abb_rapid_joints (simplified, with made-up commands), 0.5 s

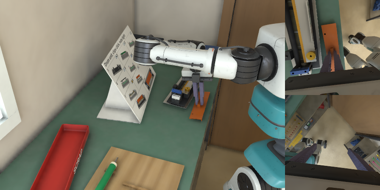R joints -2 113 36 122 -52 103 -136, 290 -331 321, 0 0 -100, 0 -100 0, 128. L joints 88 55 -106 119 90 -70 27, 356 195 22, -11 -14 -98, -57 -80 18, 11. Torso joints 364. Base. Camera -620 752 782, 80 -24 -55, -28 -96 1
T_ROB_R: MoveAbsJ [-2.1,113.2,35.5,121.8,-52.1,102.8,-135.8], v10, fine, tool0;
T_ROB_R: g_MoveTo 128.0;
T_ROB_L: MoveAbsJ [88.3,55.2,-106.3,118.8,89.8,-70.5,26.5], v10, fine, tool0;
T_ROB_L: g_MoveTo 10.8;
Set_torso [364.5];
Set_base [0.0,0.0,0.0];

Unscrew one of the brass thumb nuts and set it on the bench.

T_ROB_L: MoveAbsJ [89.1,55.7,-105.7,119.2,90.8,-71.4,26.4], v10, fine, tool0;
T_ROB_L: g_MoveTo 20.8;
Set_base [-0.1,-0.1,0.0];
